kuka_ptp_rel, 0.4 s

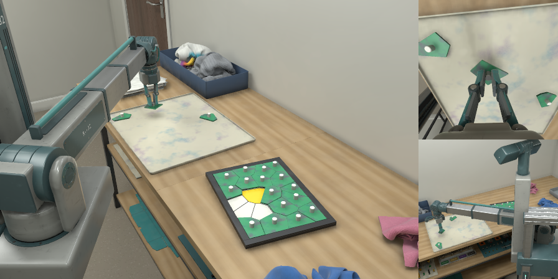R joints -81 91 175 175 0 -91 -37, 174 801 68, 0 0 -100, 88 47 0, 12. Torso joints 588. Base. Camera 452 -683 743, -3 87 -50, 100 2 -3

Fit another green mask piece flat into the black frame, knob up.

PTP_REL {A1 5.77, A2 0.18, A3 -42.6, A4 -42.6, A5 0.12, A6 0.06, A7 16.40}
GRIP(0.0)
